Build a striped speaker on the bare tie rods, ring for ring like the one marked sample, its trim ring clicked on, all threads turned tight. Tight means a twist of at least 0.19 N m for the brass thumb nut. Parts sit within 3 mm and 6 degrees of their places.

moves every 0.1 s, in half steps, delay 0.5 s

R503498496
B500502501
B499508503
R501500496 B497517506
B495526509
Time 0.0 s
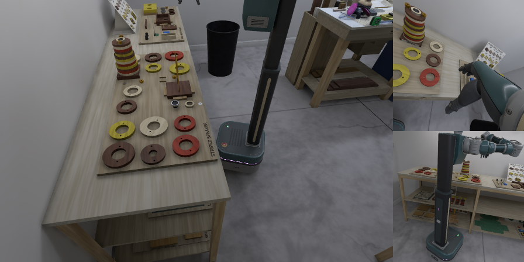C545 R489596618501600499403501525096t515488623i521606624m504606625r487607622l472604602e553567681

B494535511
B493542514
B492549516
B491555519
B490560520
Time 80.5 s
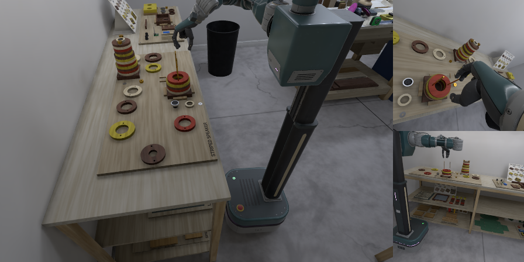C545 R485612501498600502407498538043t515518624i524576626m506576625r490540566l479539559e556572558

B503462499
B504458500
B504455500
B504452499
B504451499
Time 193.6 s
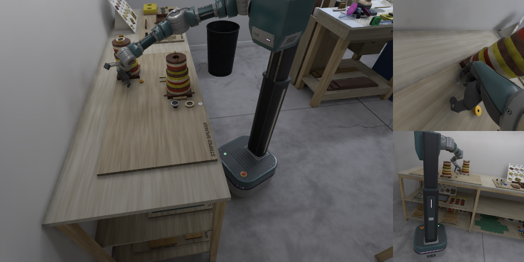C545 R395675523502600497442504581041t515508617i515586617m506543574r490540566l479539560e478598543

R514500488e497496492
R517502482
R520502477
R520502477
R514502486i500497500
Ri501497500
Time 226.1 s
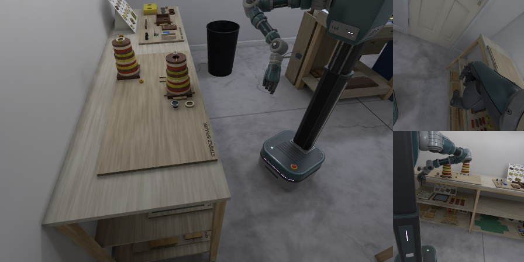C545 R598669489500600500468500405018t517524606i517570608m507543574r490540566l479539559e579593586

R431498488500556502500
R431498488500556500500
R431498488500556500500
R435498488500556502500
R443498490500548502500e492508458
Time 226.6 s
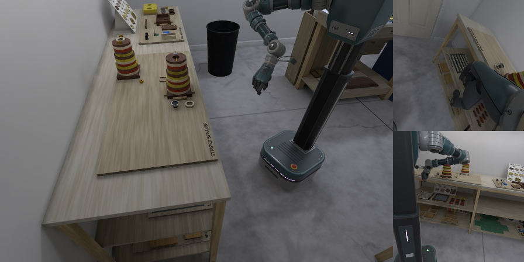C545 R582669487500600500432501426018t517524606i517570608m507543574r490540566l479539559e579596582

R456500494500538502500e493502465
R474498496500522502500e497502479
hold
hold
hold
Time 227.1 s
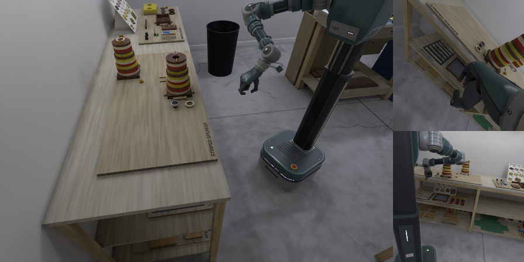C545 R563669484500600500405500469018t517524606i517570608m507543574r490540566l479539559e577600572

hold
R502502498
R502508498e500508500
R504516499e500518500
R504522499e500526500
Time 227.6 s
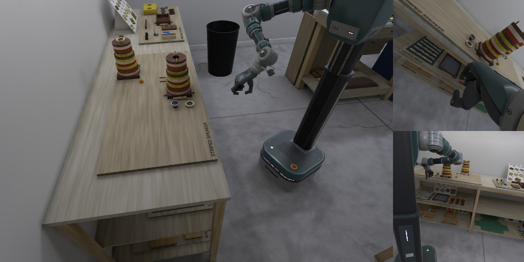C545 R557669484500600500401500487018t517524606i517570608m507543574r490540566l479539559e576601567

R502528500e500530500
R502536500e500536500
R502542500e500542500
R502548498e500546500
R502552498e502550498
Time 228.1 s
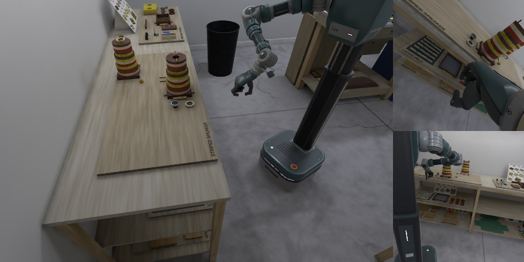C545 R557672483500600500401500487018t517524606i517570608m507543574r490540566l479539559e576603567

R502546500e502546500
R502540500e500542500
R502542500e500542500
R504542501e500544500
R502542498e500544500
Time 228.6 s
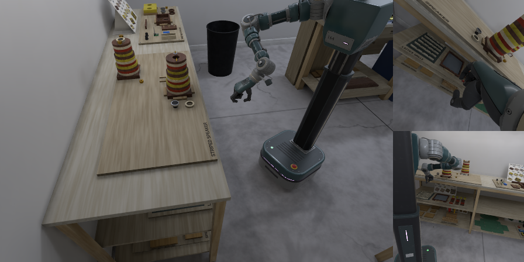C545 R557683483500600500401500487018t517524606i517570608m507543574r490540566l479539559e576613567

R502542498e500544500
R502544498e500544500
R502540500e500544500
R502542500e500544500
R502544500e500544500
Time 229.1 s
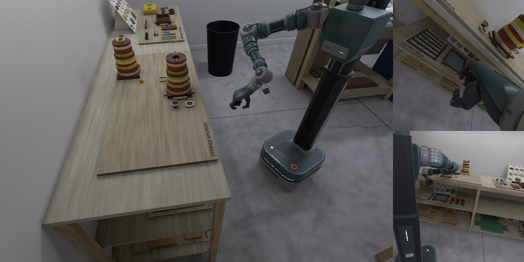C545 R557695483500600500401500487018t517524606i517570608m507543574r490540566l479539559e576624567

R502544500e500544500
R502542498e500546500
R502544498e500548500
R504544501e500546500
R502544500e500546500
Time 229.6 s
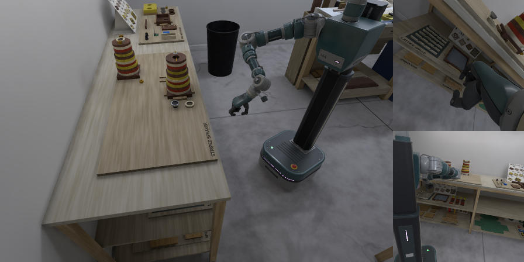C545 R557707483500600500401500487018t517524606i517570608m507543574r490540566l479539559e576636567

R502546500e500546500
R502548498e500548500
R502546498e500548500
R502546500e500548500
R502546500e500546500
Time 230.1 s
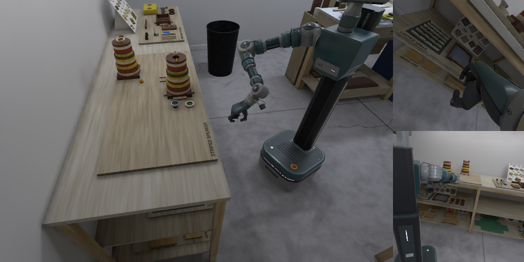C545 R557719483500600500401500487018t517524606i517570608m507543574r490540566l479539559e576648567

R502544500e500546500
R502542500e500546500
R502544500e500548500
R502546500e500548500
R502548498e500548500
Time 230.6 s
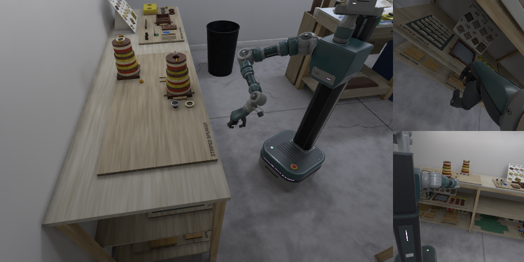C545 R557731483500600500401500487018t517524606i517570608m507543574r490540566l479539559e576660567

R502544498e500548500
R502544500e500548500
R502546500e500548500
R502546500e500546500
R500544498e500546500
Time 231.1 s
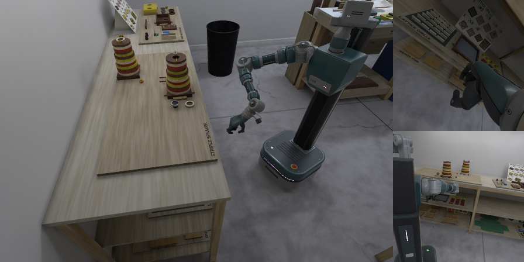C545 R557744484500600500401500487018t517524606i517570608m507543574r490540566l479539559e576673567

R500540500e500544500
R502534500e500540502
R502526500e500534502
R502520498e500524500
R502514500e500516500
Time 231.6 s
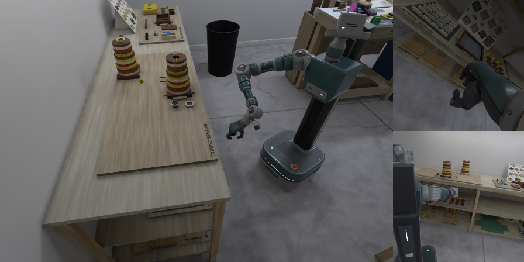C545 R557756483500600500401500487018t517524606i517570608m507543574r490540566l479539559e576685567

R502508500
hold
hold
hold
R502504498
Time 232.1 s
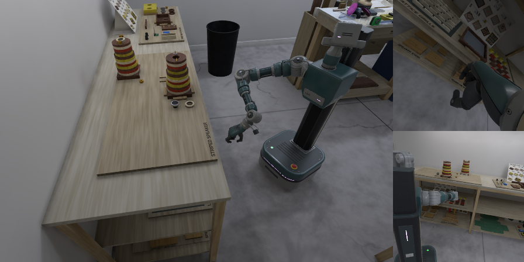C545 R557763483500600500401500487018t517524606i517570608m507543574r490540566l479539559e576695567

R502510498e500512498
R502518500e500520500
R502526500e500528500
R500530500e500532500
R502538500e500538500
R502544500e500544500
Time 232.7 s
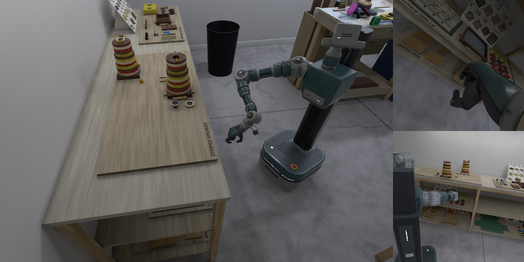C545 R557765483500600500401500487018t517524606i517570608m507543574r490540566l479539559e576696567

R502550500e500548498
R500554498e502552498
R500548498e502548498
R502542500e500542500
R502542500e500542500
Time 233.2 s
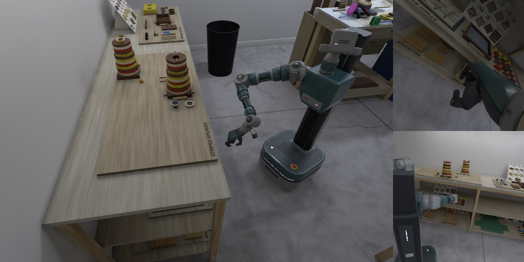C545 R557773483500600500401500487018t517524606i517570608m507543574r490540566l479539559e576703567

R502540500e500542500
R500540500e500542500
R500540500e500544500
R502544500e500546500
R502544500e500548500
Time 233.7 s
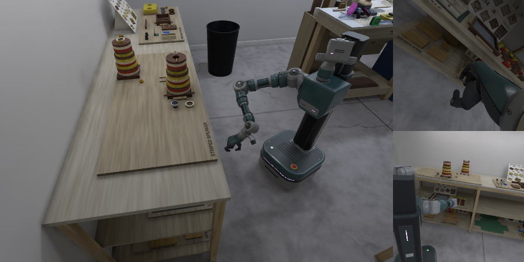C545 R557786483500600500401500487018t517524606i517570608m507543574r490540566l479539559e576715567

R502546500e500548500
R500546500e500548498
R500546498e500548498
R500544498e500546498
R502544500e500546500
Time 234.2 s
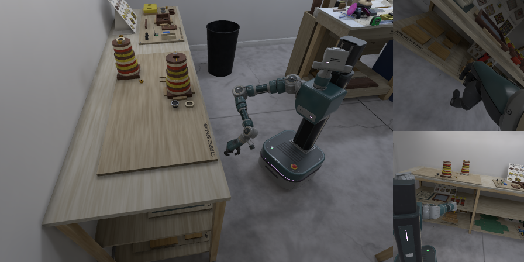C545 R557798483500600500401500487018t517524606i517570608m507543574r490540566l479539559e576727567

R502542500e500546500
R502544500e500546500
R500546500e500546500
R500548500e500548500
R502546500e500548500
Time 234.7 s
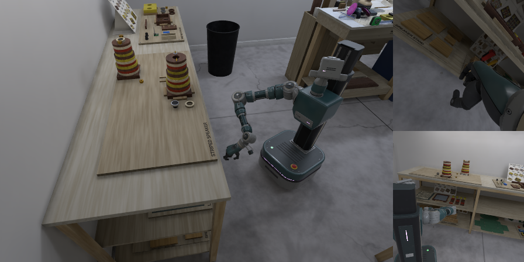C545 R557810483500600500401500487018t517524606i517570608m507543574r490540566l479539559e576739567

R502546500e500548500
R500544500e500548500
R500544500e500548500
R502546500e500548498
R502544500e500546500
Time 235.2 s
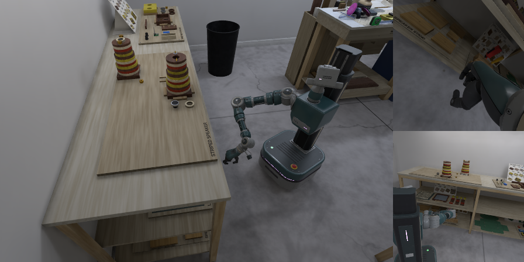C545 R557822483500600500401500487018t517524606i517570608m507543574r490540566l479539559e576751567

R500544498e500546498
R500544500e500546498
R500544500e500546500
R500546500e500548500
R500546500e500548498
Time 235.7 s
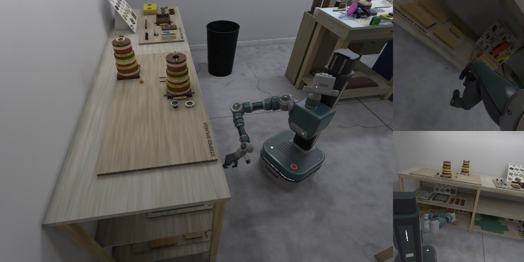C545 R557835483500600500401500487018t517524606i517570608m507543574r490540566l479539559e576764567

R502546500e500548500
R502542500e500546500
R500538500e500544500
R500530500e498538500
R500524500e500530500
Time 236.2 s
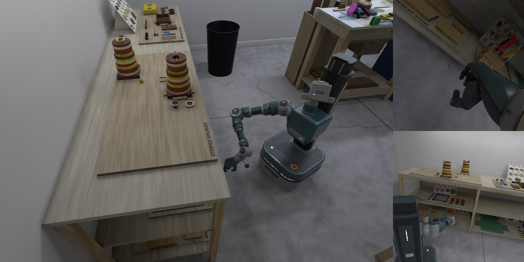C545 R557847483500600500401500487018t517524606i517570608m507543574r490540566l479539559e576776567

R500516500e500520500
R500510500
R502504500
hold
hold
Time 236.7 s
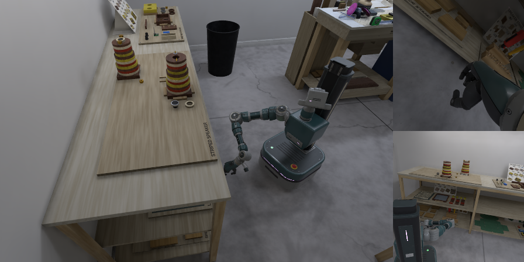C545 R557857483500600500401500487018t517524606i517570608m507543574r490540566l479539559e576787567

hold
Rt501501501i500502501
Rt520512503i499515507m499500511r500499504l500500501
Rt541531498i501539508m497520541r499504528l500499512
Rt547549485i505560495m497569549r495541553l494515536
Rt529559471i509556483m498603520r493593535l484555541
Rt498555467i508531485m500586492r493599504l479578517
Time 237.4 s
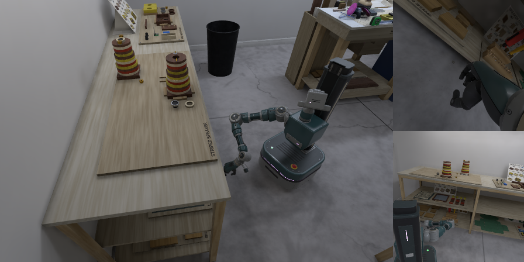C545 R557859483500600500401500487018t517524606i517570608m507543574r490540566l479539559e576790567

Rt488535477i506512490r497567479l485564494
Rt493515488l494533483
Rt496500503i502496504m501485510r500500499l499510492
Rt495490512i502486512m501435517r502457521l502488508
Rt486483518i502474520m501398486r506408506l510447514
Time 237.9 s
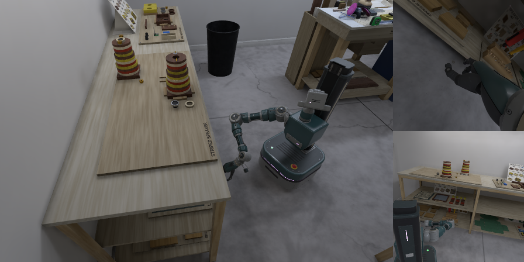C545 R557859483500600500401500487037t570578590i523636604m503625623r484602621l469569604e576790567

Rt478481515i502478515m501415449r507402461l518421486
Rt480487508m501457441r506438441l516436456
Ri500491504r502482455l511472455
Rt495496500l504496478
Rt499497502m500500496r500501494l501500494
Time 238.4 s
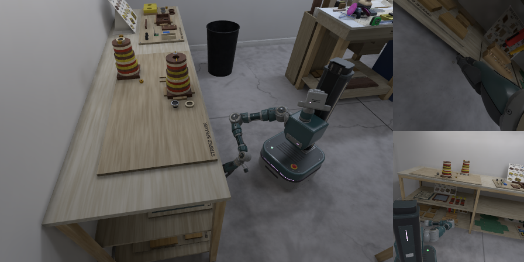C545 R557859483500600500401500487007t555597583i528632608m505606626r483619616l460611595e576790567

R494506499t500497501l500500496
R480524501501500504500t500498500r500501497
R467542501501500506500l500500498
R461552502499500508500l500500499
R457556504499500508500
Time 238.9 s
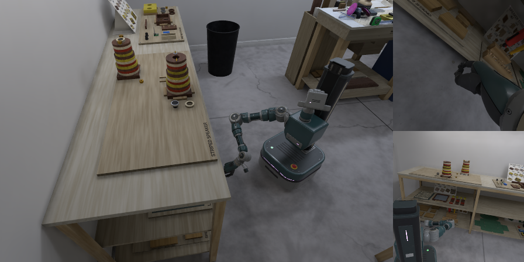C545 R557859483500600500401500487000t533580594i529610621m506540566r490536562l478537558e576790567

R455556503499500510500
R455556503499500510500e506520487
R457554504497500510500
R455554503499500510500
R457556502499500508500
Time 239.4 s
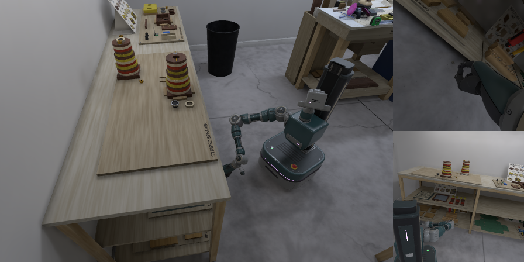C545 R550868484496600500401496487000t533578594i529610621m506540564r490538559l478537554e577793566

R459554502499500508500
R461546502499500508500
R471534504499500508500
R486516502
R496504501
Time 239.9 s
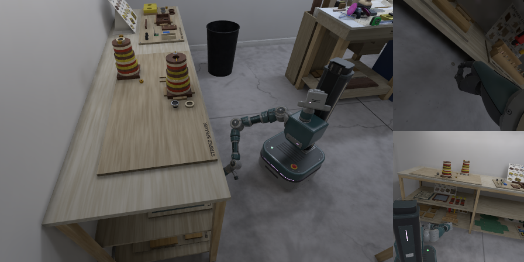C545 R538883485488599499402488487000t533578594i529610621m506540564r490538559l478537554e579799562

hold
hold
hold
hold
R498498500
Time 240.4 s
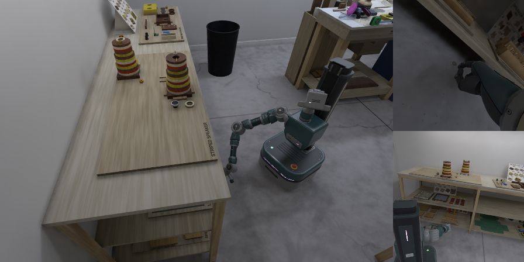C545 R530892486483599498402483487000t533578594i529610621m506540564r490538559l478537554e581805558

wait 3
R485504492e497498481
R472510484
R468512481
R472512484
R481512489
R491512495
